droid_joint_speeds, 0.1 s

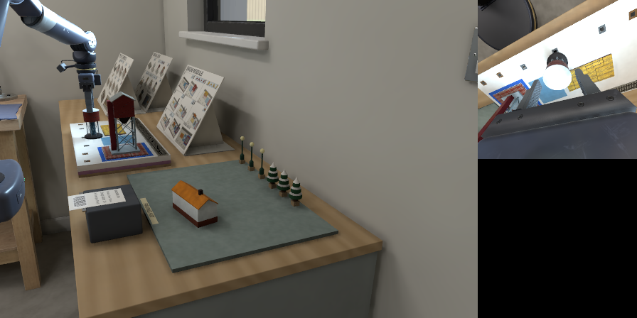R joints -49 39 74 0 68 57, 392 380 150, 0 -1 -100, 14 99 -1, 70. Torso joints 512. Base. Camera 303 -1121 452, 39 86 -33, 91 -40 1

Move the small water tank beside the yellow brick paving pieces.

[0.00, 0.07, 0.06, 0.00, -0.13, 0.00, 0.36, 0.000, 0.000, 0.000, 0.00]
